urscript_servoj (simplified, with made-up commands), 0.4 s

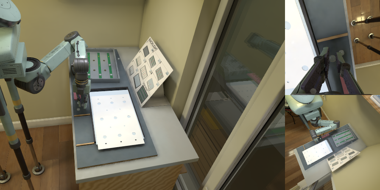R joints -48 104 64 138 -119 -95 11, 477 -124 68, -1 -1 -100, -96 27 0, 15. Torso joints 618. Base. Camera 396 -1060 913, 32 71 -63, 94 -31 13
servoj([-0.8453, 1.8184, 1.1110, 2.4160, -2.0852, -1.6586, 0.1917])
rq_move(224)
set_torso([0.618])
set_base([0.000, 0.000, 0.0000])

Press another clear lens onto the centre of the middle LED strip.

servoj([-1.1514, 1.7861, 1.1040, 2.3834, -2.0670, -1.7164, 0.4975])
rq_move(241)
set_torso([0.619])
set_base([0.000, 0.000, -0.0001])
